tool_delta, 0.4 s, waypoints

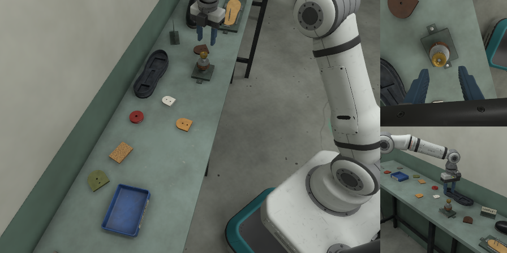R 53 567 778, 1 100 0, 84 -1 -54, 44. Camera 736, -1 82 57, 100 1 0

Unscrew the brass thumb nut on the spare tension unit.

R498491569500500500500
